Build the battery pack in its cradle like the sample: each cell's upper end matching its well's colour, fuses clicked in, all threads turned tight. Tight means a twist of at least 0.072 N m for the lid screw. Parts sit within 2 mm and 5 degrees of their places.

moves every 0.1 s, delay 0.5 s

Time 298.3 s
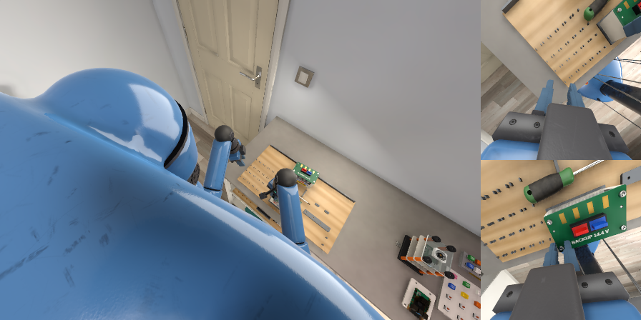C562 R542697307500600500571500429015e547649228 L503682347532595498495500400031e467652274

R500500500500441500500
R500500500500441500500
R500500500500442500500
R500500500500442500500
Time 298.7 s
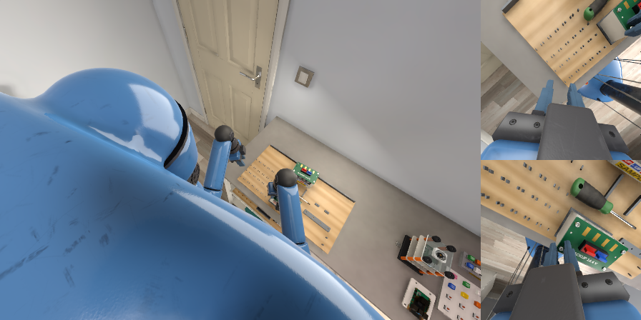C562 R542697307500600500599500511015e547649228 L503682347532595498495500400031e467652274

R500499499500442500500
R500499499500441500500
R500500500500441500500
R500500500500441500500
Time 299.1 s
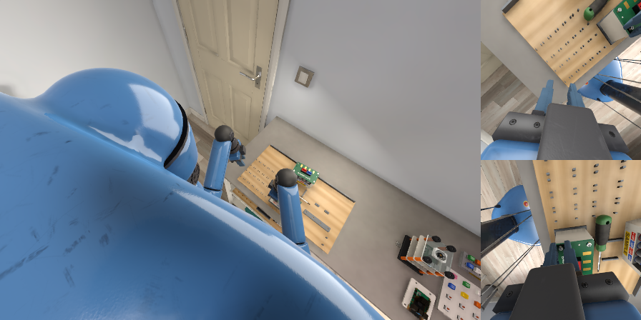C562 R542697307500600500553500585015e547649227 L503682347532595498495500400031e467652274

R500500500500441500500
R500500500500442500500
R500500500500446500485
R500500500500466500500
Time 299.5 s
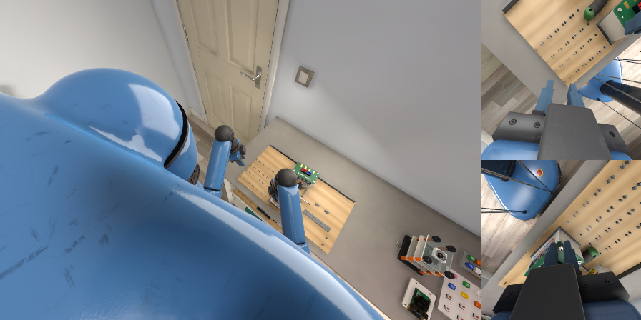C562 R542697306500600500468500595015e547649227 L503682347532595498495500400031e467652274

R500499500501488500500
hold
R500499500500500500500
hold
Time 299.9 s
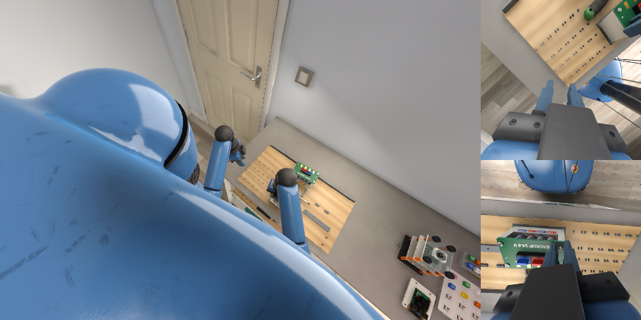C562 R543697307500600500406500535015e547649228 L503682347532595498495500400031e467652274

hold
hold
hold
hold
hold
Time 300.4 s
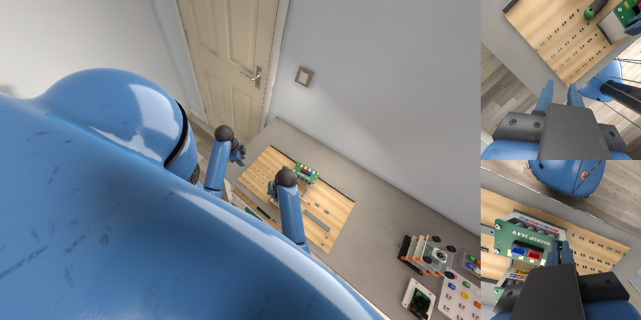C562 R542697307500600500401500515008e547649227 L503682347532595498495500400031e467652274

R500498500500525500500
R500498500500550500500
R500499500500558500500
R499499500500558500500
R499498499500558500500
R499498499500559500500
R500498500500559500500
R500498500500559500500
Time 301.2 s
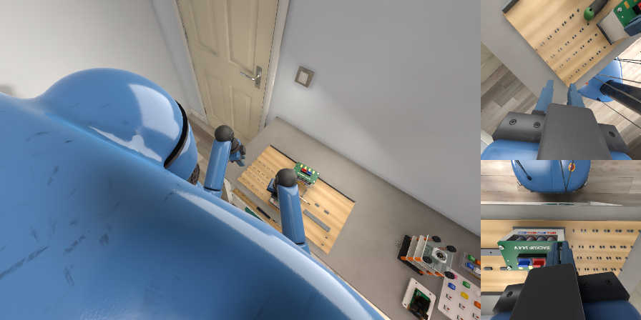C562 R542697307500600500420500560008e547649227 L503682347532595498495500400031e467652274

R500498500500559500500
R499499500500558500500
R499499500500559500500
R500498500500559500500
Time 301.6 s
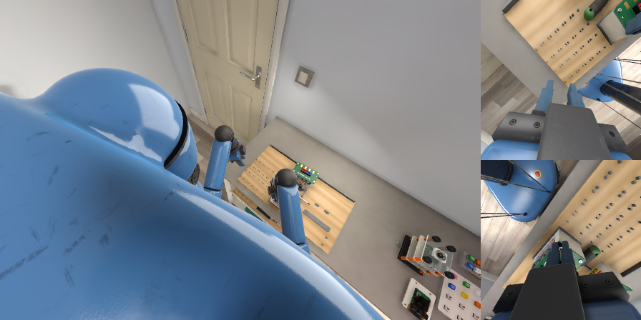C562 R542697306500600500496500600008e547649227 L503682347532595498495500400031e466652274

R500498500500558500500
R500498500500558500500
R500498500500559500500
R500498500500559500500
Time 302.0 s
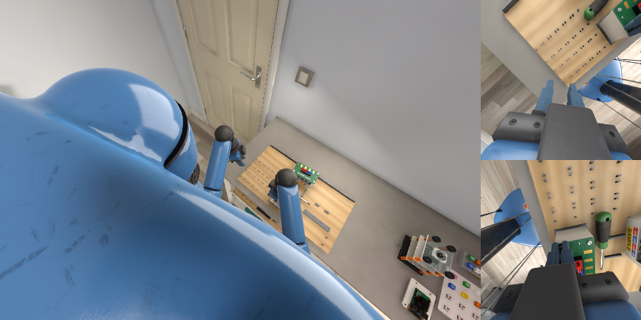C562 R542697306500600500576500566008e547649227 L503682347532595498495500400031e467652274

R500498500500559500500
R500498500500558500500
R500498500500558499500
R500499500500559499500
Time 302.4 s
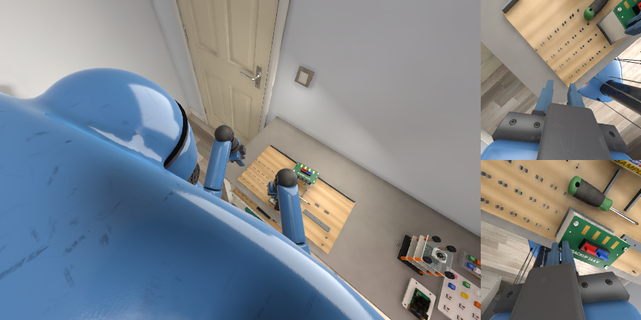C562 R542697306500600500598500482008e547649227 L503682347532595498495500400031e467652274

R500499500500559500500
R500499499500559500500
R500498499500559500500
R500498500500559500500
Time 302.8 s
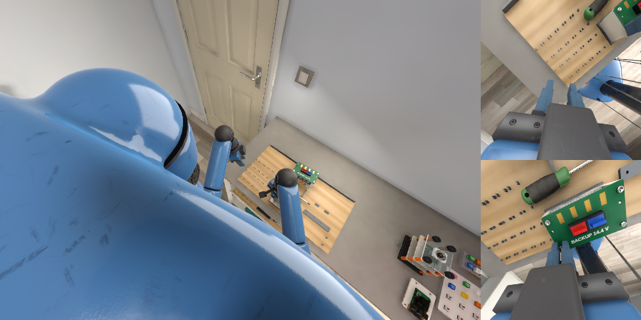C562 R542697307500600500548500412008e547649227 L503682347532595498495500400031e467652274

R500499500500559500500
R500499500500554500510
R500499499500534499507
hold
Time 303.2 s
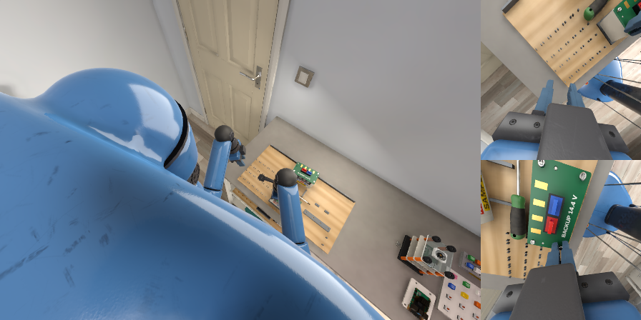C562 R542697306500600500461500408008e547649228 L503682347532595498495500400031e467652274

hold
R500500500
hold
hold
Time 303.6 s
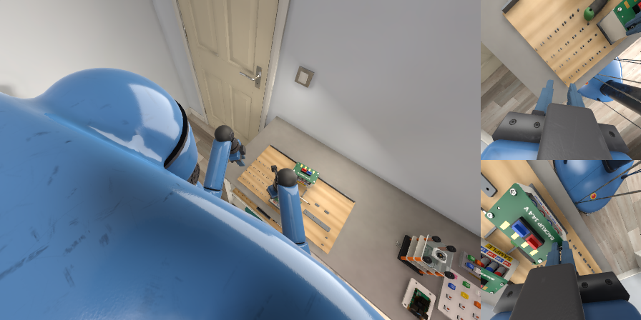C562 R543697307500600500406500466009e547649228 L503682347532595498495500400031e467652274

hold
hold
R500499500500475501500
R500499500500451501500
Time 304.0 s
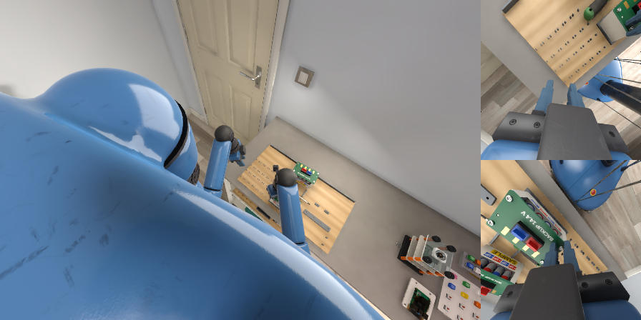C562 R542697307500600500405500470015e547649228 L503682347532595498495500400031e467652274

R500500500501443500500
R500500499501441500500
R500500499500441500500
R500500500500441500500
R499500500500441500500
R500500500500442500500
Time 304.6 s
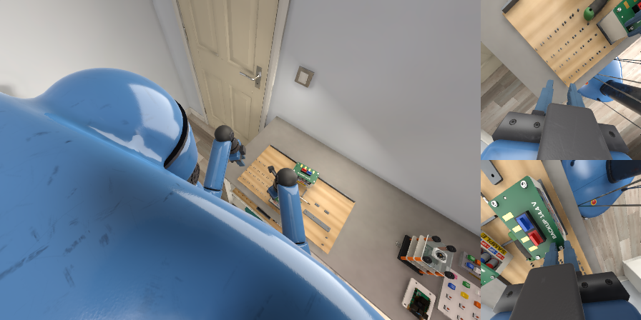C562 R543697307500600500422500438015e547649228 L503682347532595498495500400031e467652274

R500500500500442500500
R500500500500441500500
R500500500500441500500
R500499500500442500500
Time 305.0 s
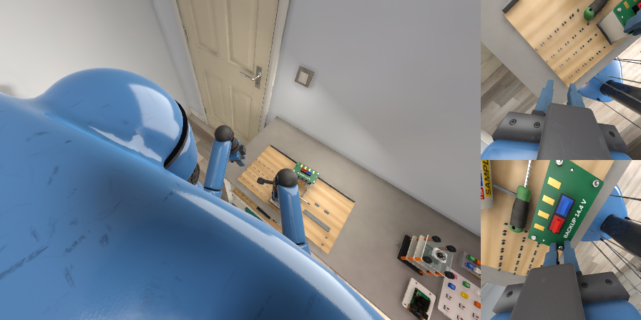C562 R543697307500600500500500400015e547649227 L503682347532595498495500400031e467652274

R500499500500442500500
R500500500501441500500
R500500500501441500500
R500500500500442500500
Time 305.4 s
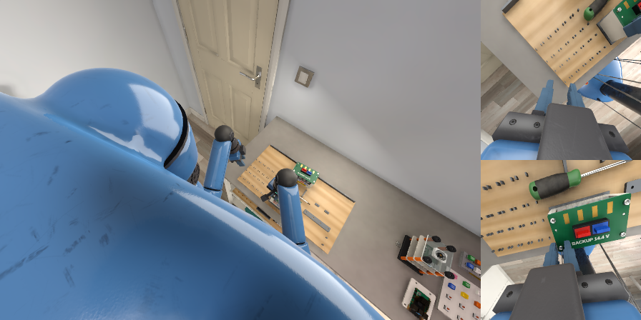C562 R542697307500600500578500438015e547649227 L503682347532595498495500400031e467652274

R500500500500442499500
R500500500500441500500
R500500500500441500500
R500500500500441500500
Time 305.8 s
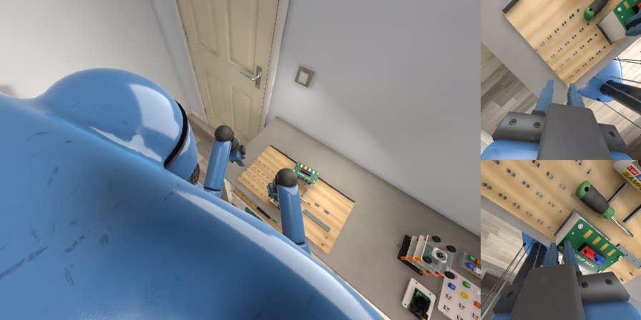C562 R542697307499600500598500522015e548649227 L503682347532595498495500400031e467652274

R500500499500442500500
R500499499501442500500
R500500500501441500500
R500500500500441500500
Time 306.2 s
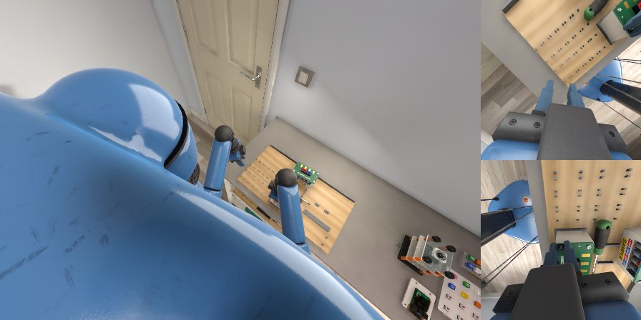C562 R542697307500600500544500590015e547649228 L503682347532595498495500400031e467652274

R500500500500442500500
R500500500500446500485
R500500500500466500500
R500499500500488500500
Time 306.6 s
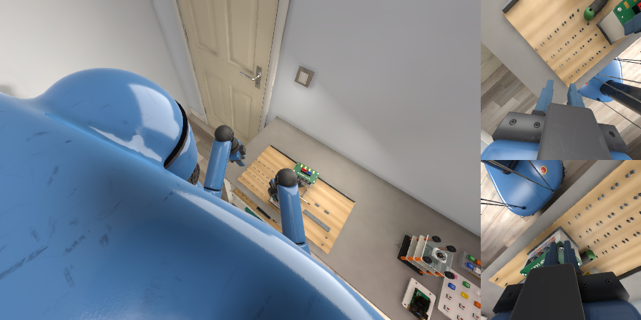C562 R542697306500600500458500591015e547649227 L503682347532595498495500400031e467652274

hold
hold
hold
hold
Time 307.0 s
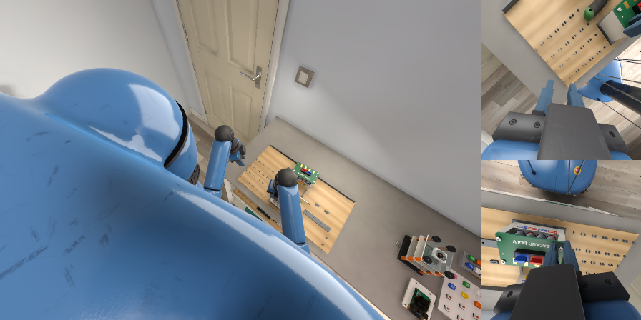C562 R543697307500600500404500526015e547649228 L503682347532595498495500400031e467652274

hold
R500499500500525500500
R500499500500550500500
R500499500500557500500
R500499500500558500500
R500499500500559500500
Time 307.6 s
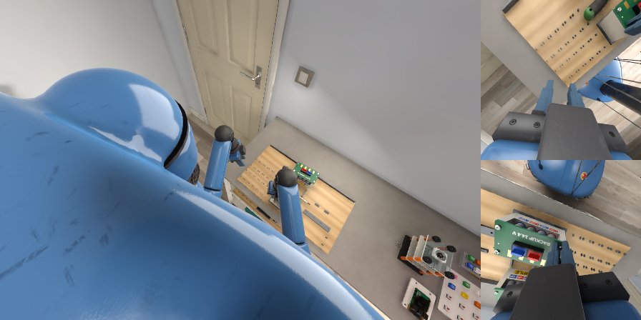C562 R543697307500600500401500516007e547649228 L503682347532595498495500400031e467652274

R500499500500559500500
R500499500500559500500
R500499500500558500500
R500499500500558500500
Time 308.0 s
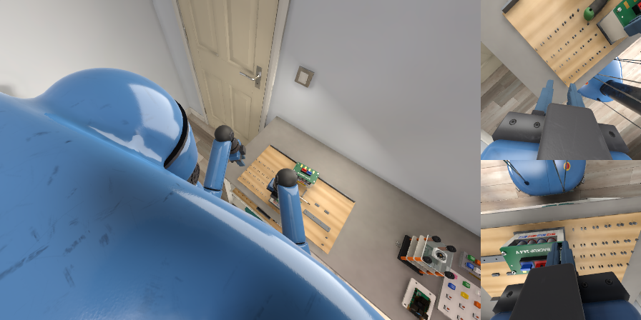C562 R542697307500600500427500568007e547649228 L503682347532595498495500400031e467652274

R500499500500559500500
R500499500500559500500
R500499500500558500500
R500499500500559500500
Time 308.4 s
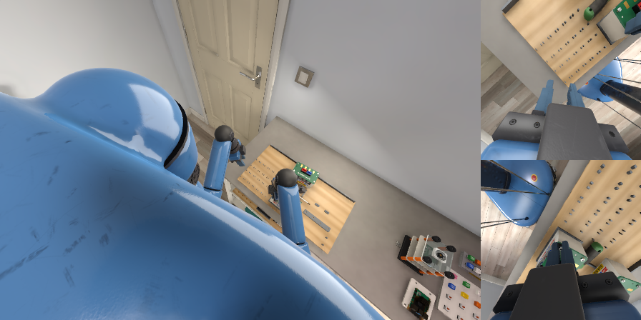C562 R542697307500600500508500600007e547649227 L503682347532595498495500400031e467652274

R500499500500559500500
R500499499500559500500
R500499500500558501500
R500499500500558500500
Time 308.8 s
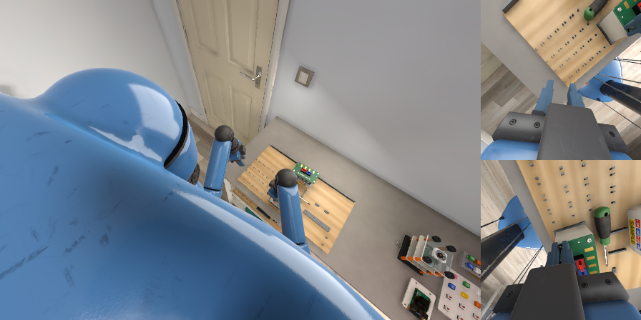C562 R542697307500600500583500556007e547649227 L503682347532595498495500400031e467652274

R500499500500559500500
R500499500500559500500
R500499500500559500500
R500499500500559500500
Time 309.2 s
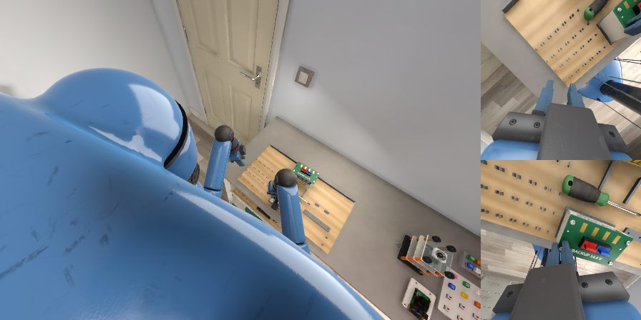C562 R542697307500600500596500471007e547649227 L503682347532595498495500400031e467652274

R500499500500559500500
R500499500500559500500
R500499500500558500500
R500499500500559500500
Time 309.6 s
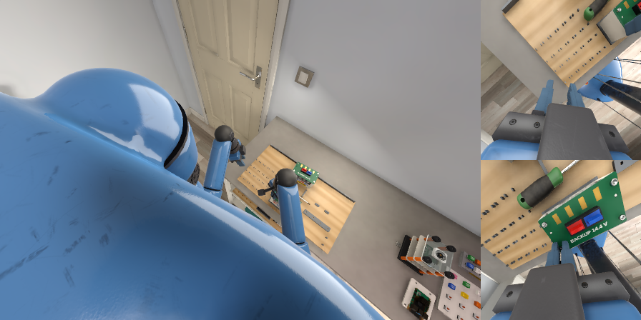C562 R542697307500600500537500407007e547649228 L503682347532595498495500400031e467652274

R500499500500555500510
R500499500500534500508
R500499500500512500500
hold
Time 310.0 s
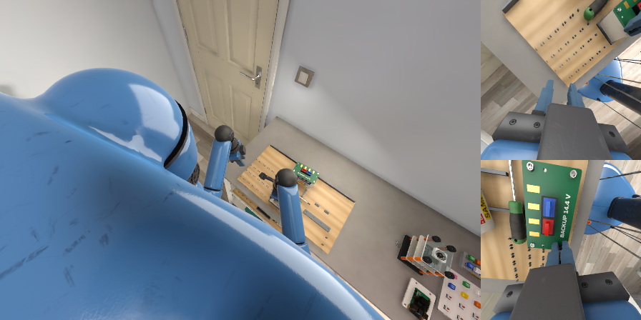C562 R543697307500600500451500413007e547649228 L503682347532595498495500400031e467652274

hold
hold
hold
hold
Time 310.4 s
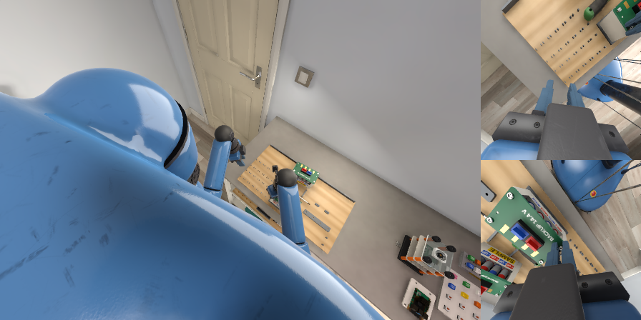C562 R543697307500600500405500468016e547649228 L503682347532595498495500400031e467652274

hold
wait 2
R500500499
hold
hold
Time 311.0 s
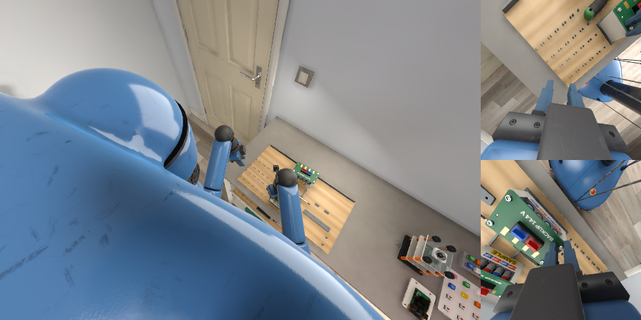C562 R543697307500600500405500470015e547649228 L503682347532595498495500400031e467652274

hold
R500500500500475500500
R499500500500450500500
R499500500500442500500
R500500500500442500500
R500500500500442500500
R500500500500441500500
R500500500500441500500
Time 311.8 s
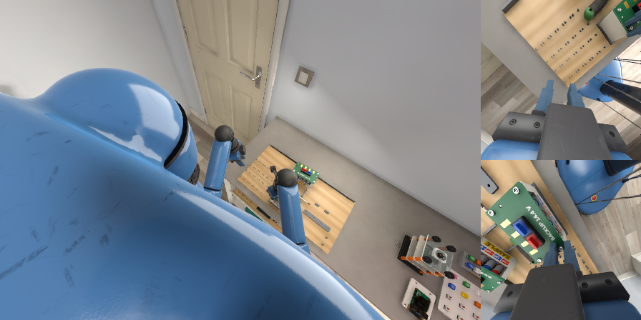C562 R543697306500600500416500446015e547649227 L503682347532595498495500400031e467652274

R501500500500441500500
R501500500500441500500
R500500500500441500500
R500500500500442500500
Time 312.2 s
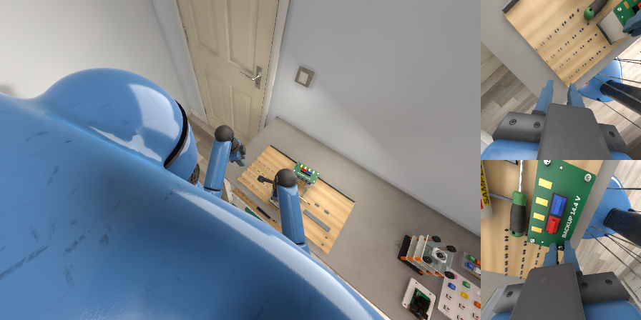C562 R542697307500600500488500401015e547649227 L503682347532595498495500400031e467652274

R500500500500442500500
R500500500500441500500
R500500500500441500500
R500500500500441500500
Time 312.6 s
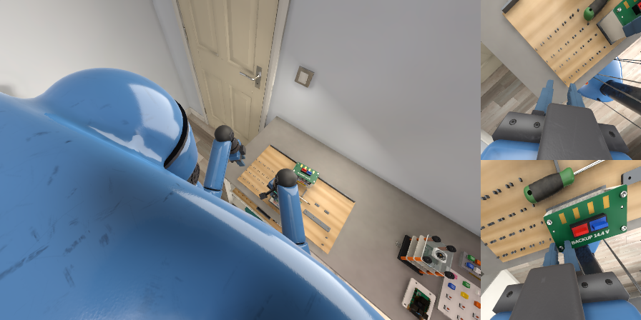C562 R542697307500600500571500429015e547649227 L503682347532595498495500400031e467652274

R500500500500442500500
R500500500500441500500
R499500500500441500500
R499500500501442500500
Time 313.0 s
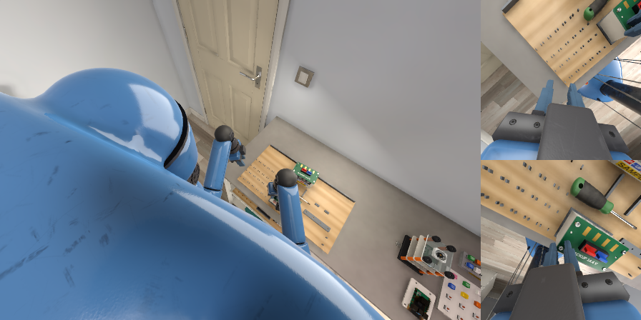C562 R543697307500600500599500511015e547649228 L503682347532595498495500400031e467652274

R500500500501441500500
R500500500500441500500
R500500500500442500500
R500500500500442500500
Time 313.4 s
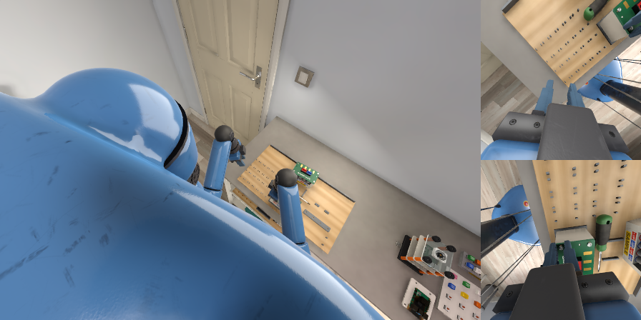C562 R543697307500600500554500584015e547649228 L503682347532595498495500400031e467652274

R501500500500441499500
R501500500500441500500
R500500500500445500484
R500500500501466500500
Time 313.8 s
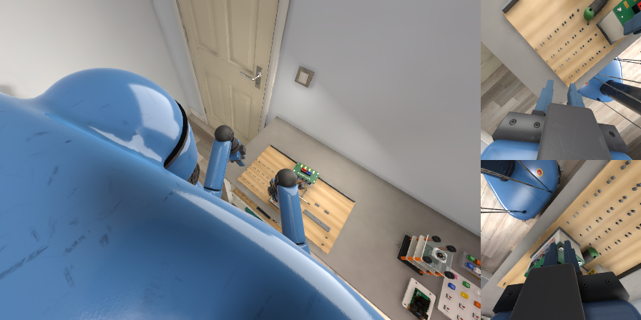C562 R542697307500600500468500595015e548649227 L503682347532595498495500400031e467652274

R499500500500488500500
hold
hold
hold
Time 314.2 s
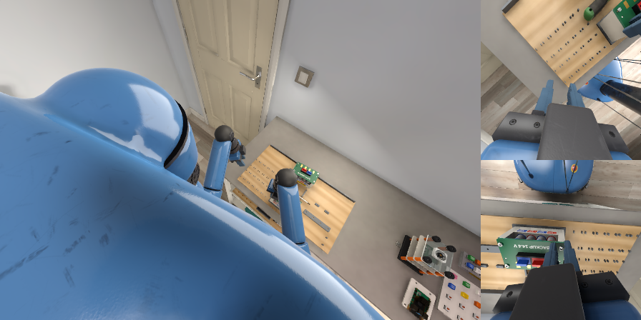C562 R543697307500600500406500535015e547649228 L503682347532595498495500400031e467652274

R500500499501525500500
R500500500501550500500
R500500500500558501500
R500500500500559501500
R500500500500559500500
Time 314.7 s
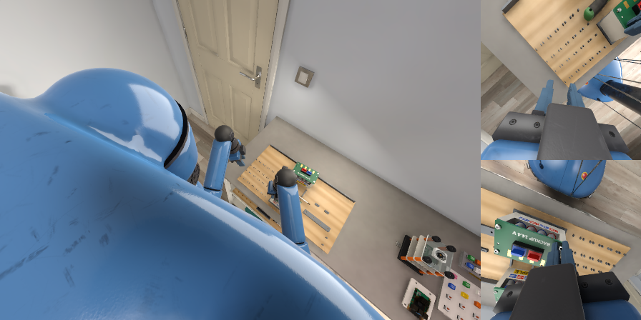C562 R542697307500600500401500515007e547649228 L503682347532595498495500400031e467652274

R500500500500559500500
R500500500500559500500
R500500499500559500500
R500500499500558500500
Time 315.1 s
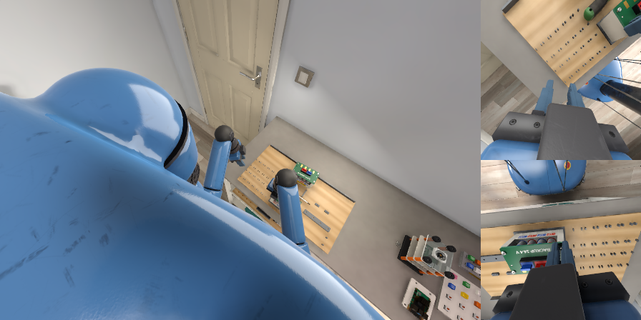C562 R543697307500600500427500568007e548649227 L503682347532595498495500400031e467652274

R500500499500559500500
R500500499500559500500
R500500499500558500500
R500500499500559500500
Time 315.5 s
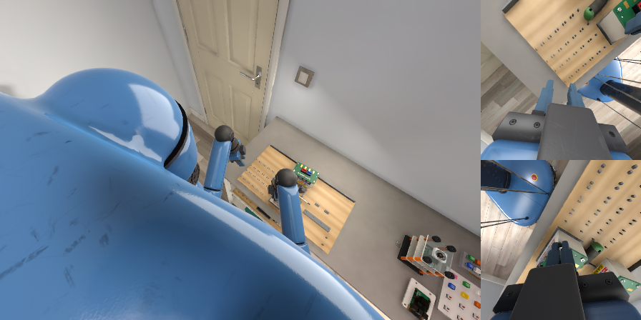C562 R542697307500600500508500600007e547649227 L503682347532595498495500400031e467652274

R500500500500559500500
R500500500500559500500
R500500500501559500500
R500500500500559500500
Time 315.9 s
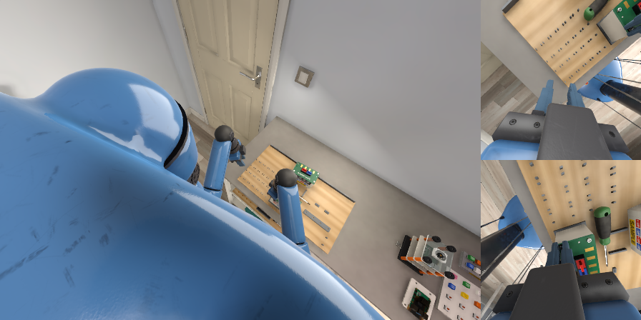C562 R542697306500600500582500557007e547649227 L503682347532595498495500400031e467652274

R500500500500559501500
R500500500500559500500
R500500500500559500500
R500500500500560500500
